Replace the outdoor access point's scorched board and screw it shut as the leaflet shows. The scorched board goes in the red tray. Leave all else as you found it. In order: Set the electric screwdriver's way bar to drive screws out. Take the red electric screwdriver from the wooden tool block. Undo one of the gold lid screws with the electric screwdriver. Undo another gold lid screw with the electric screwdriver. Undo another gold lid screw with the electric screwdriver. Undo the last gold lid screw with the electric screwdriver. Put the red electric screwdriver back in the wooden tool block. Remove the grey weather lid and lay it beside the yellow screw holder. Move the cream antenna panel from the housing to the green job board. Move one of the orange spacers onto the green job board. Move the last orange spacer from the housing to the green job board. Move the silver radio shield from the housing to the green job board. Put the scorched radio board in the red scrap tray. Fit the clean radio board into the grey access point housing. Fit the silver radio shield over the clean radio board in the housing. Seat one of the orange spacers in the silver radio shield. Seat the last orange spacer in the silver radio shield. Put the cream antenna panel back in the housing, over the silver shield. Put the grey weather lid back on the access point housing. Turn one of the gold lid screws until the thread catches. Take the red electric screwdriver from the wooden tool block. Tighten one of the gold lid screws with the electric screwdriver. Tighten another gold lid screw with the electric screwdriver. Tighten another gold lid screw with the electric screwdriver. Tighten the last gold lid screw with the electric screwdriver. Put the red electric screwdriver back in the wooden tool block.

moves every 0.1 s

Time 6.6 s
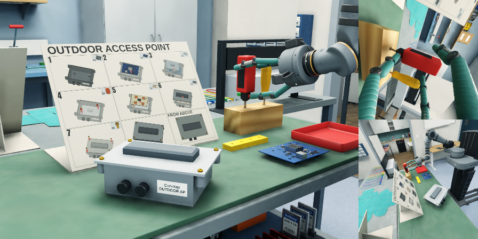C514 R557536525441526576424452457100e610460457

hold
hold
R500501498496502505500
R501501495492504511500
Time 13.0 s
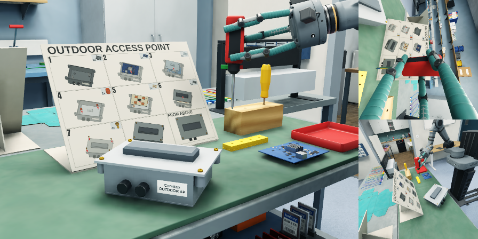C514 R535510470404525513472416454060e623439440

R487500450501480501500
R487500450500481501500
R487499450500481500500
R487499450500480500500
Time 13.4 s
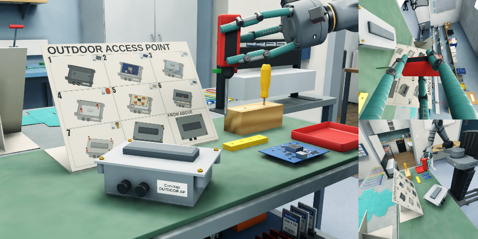C514 R529510448404525485487416447060e618439440

R488500450500480501500
R488501452500481501500
R489503456500482501500e482507501
R493510469500487500500
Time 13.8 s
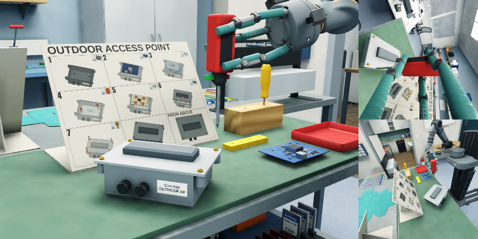C514 R523511428412524459503416446060e611441441

R497516483500494500500
R499512494
hold
R501500500
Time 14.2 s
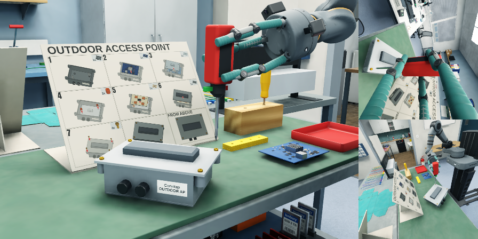C514 R523515426413524456504416446060e606444443

hold
hold
hold
R500504501
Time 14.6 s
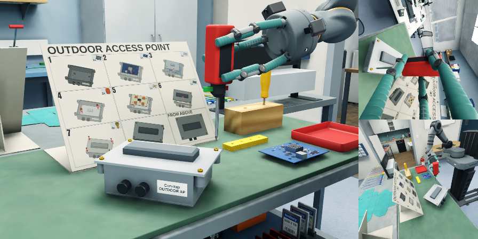C514 R523516426413524456504416446060e606444443

R500509502
R500509502
R500507501
R501506500
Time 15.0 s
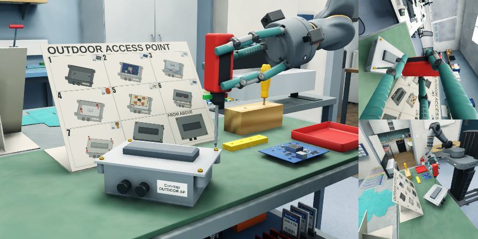C514 R523520426413524456504416446060e604447445

R500506499
R500507500
R500508500
R499509501
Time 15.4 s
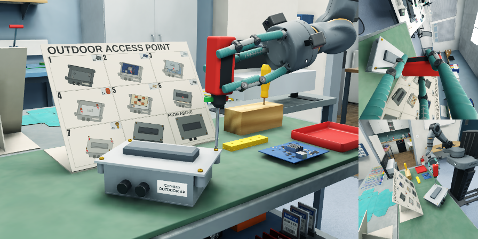C514 R524521426413523456505416446060e603448446

hold
hold
hold
R498508501
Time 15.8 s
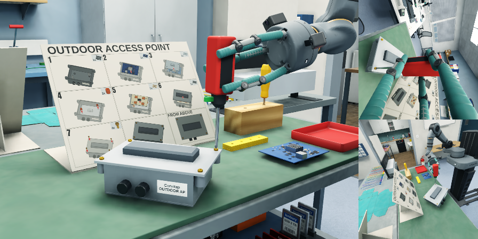C514 R524521426413523456505416446060e603449446

hold
hold
hold
hold
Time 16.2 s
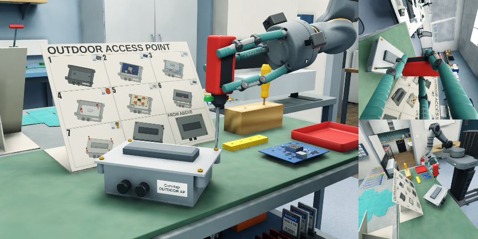C514 R524520426413522456505416446060e603448446

hold
hold
R497509501
hold
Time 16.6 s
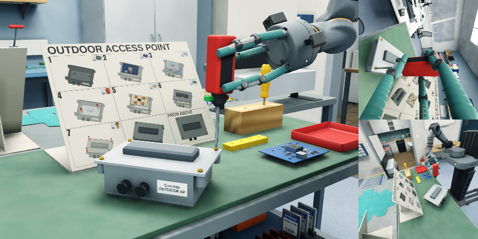C514 R524520426413523456505416446060e603448446

R497509501
hold
hold
R498509501
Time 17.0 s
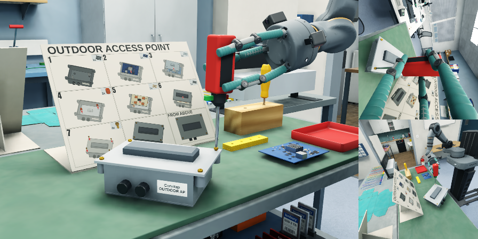C514 R524520426413523456505416446060e603448446

hold
hold
R497509501
hold
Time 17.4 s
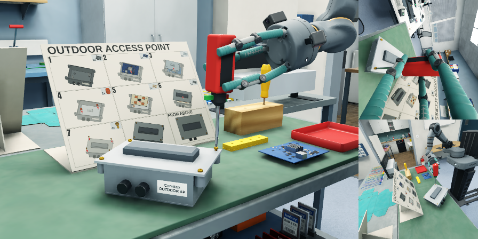C514 R524520426413523456505416446060e603448446

hold
hold
hold
hold
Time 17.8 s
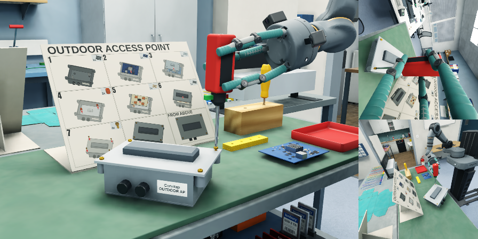C514 R523520426413522456505416446060e603448446

R498509501
hold
hold
hold
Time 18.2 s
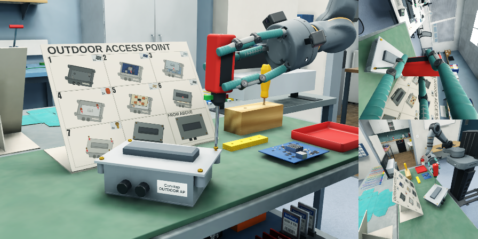C514 R523520426413522456506416446060e603448446

hold
hold
hold
hold
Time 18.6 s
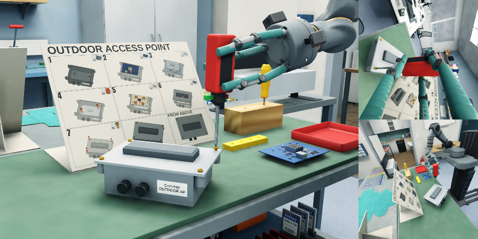C514 R523520426413522456505416446060e603448446

hold
hold
hold
hold
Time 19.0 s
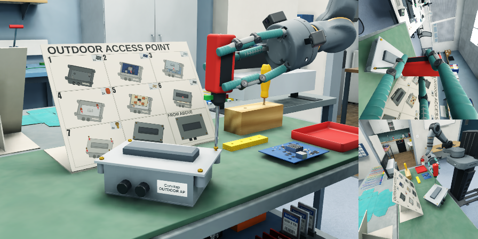C514 R523520426413522456505416446060e603448446

hold
hold
hold
hold
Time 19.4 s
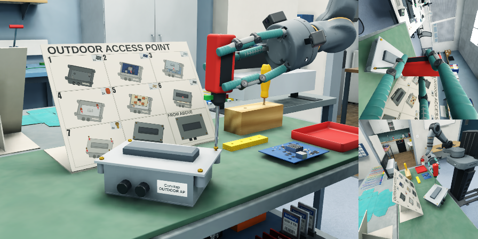C514 R523520426413522456505416446060e603448446

hold
hold
hold
hold
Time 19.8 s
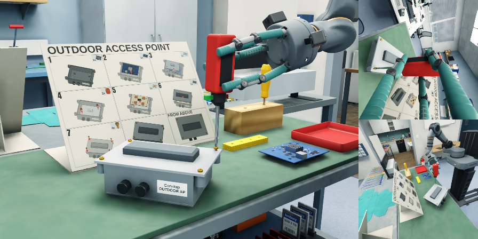C514 R523520426413522456505416446060e603448446

hold
hold
R498507501
R498499501
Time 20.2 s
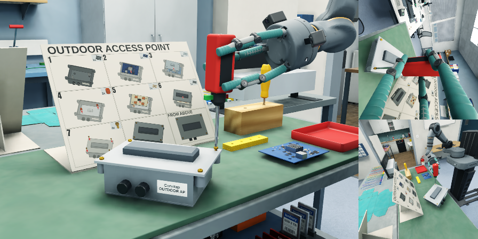C514 R523520426413523456505416446060e603448445

R498490499
R496484490
R494486478
R489493465
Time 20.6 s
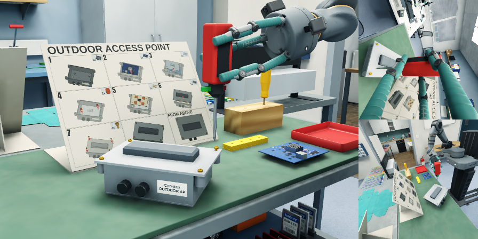C514 R521515420413524457503416446060e605443440

R486498455e490496471
R485499453
R488500456
R491506468
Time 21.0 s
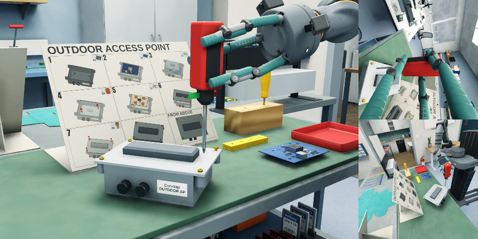C514 R514515400413524457504416446060e599442428

R494510481
R498507492
hold
R501500501501500499500
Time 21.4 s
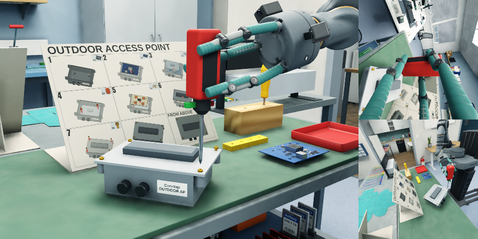C514 R513518397413524457503416446060e596444425

hold
R500499500
hold
R500500500
R499503500
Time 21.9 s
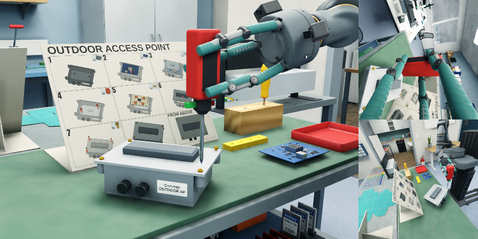C514 R513518397413525457503416445060e596443425

R499507500
R499508500
R500507500
R500507500
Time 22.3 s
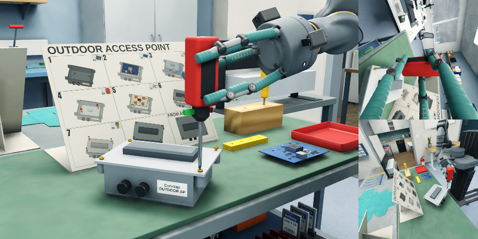C514 R513521397413525457503416445060e594446425

R500508500
hold
hold
R498508500499500499500
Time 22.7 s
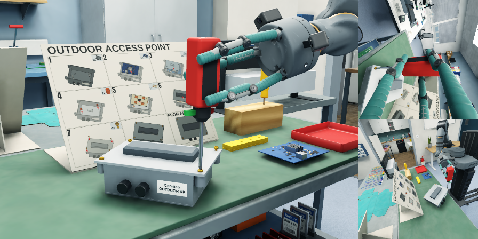C514 R513521397413525457504417445060e593446425

hold
hold
hold
R498508500
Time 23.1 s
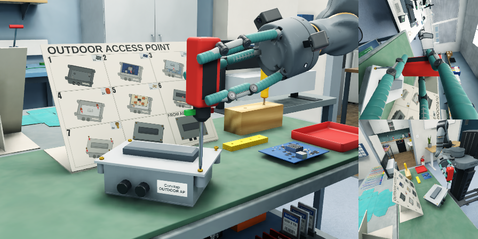C514 R513521397413524457504417445060e593446425

hold
hold
hold
hold
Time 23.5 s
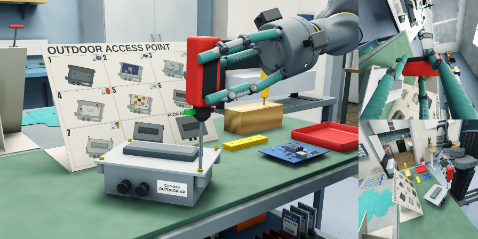C514 R513520397413524457504416445060e593446425

hold
hold
R498509500
hold
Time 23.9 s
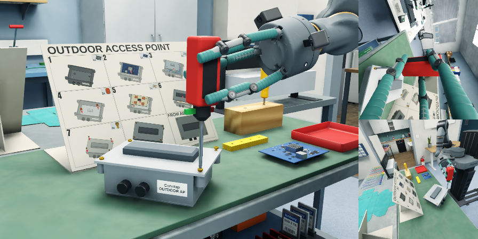C514 R513520397413524457504416445060e594446425

R498509500
hold
R498509500
hold
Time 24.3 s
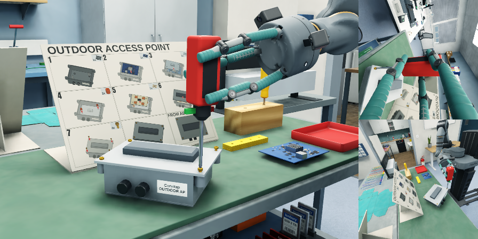C514 R513520397413524457504416445060e594446425

hold
R498509500
hold
hold
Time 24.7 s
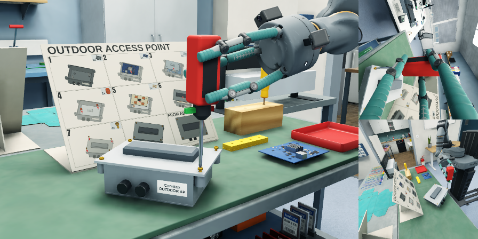C514 R513520397413524457504416445060e594446425

hold
hold
hold
hold
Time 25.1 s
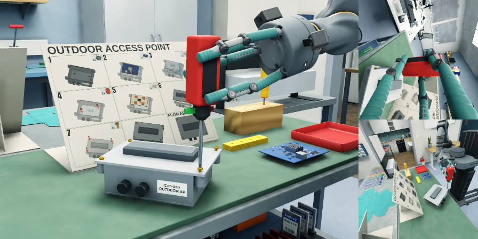C514 R513520397413524457504416445060e594446425

hold
hold
hold
hold
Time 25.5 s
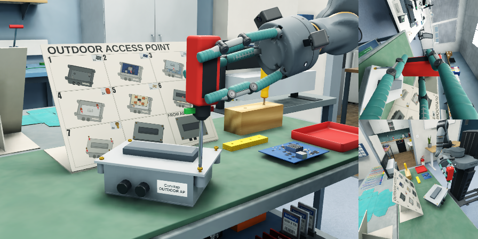C514 R513520397413524457504416445060e594446425

hold
hold
hold
hold
